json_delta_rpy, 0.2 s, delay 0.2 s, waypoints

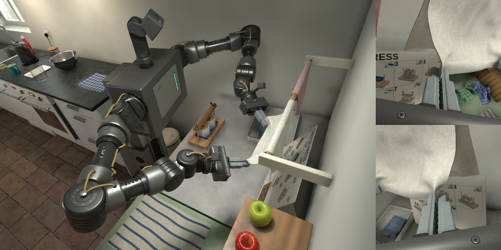R 544 -247 383, 81 51 -29, 45 -86 -23, 3. L 575 -28 382, 64 -72 -29, -68 -70 24, 2. Base. Camera 643 -747 1026, -38 65 -66, 91 39 -14

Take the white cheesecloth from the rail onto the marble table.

{"right": {"position": {"x": -37.3, "y": 4.9, "z": 50.3}, "rotation": {"roll": 3.0, "pitch": 13.8, "yaw": 1.8}, "grip": 0.04}, "left": {"position": {"x": -38.0, "y": 5.9, "z": 50.2}, "rotation": {"roll": 1.2, "pitch": 14.1, "yaw": -1.3}, "grip": 0.00}, "base": {"forward": 0.0, "left": 0.0, "turn_left": -0.1}}
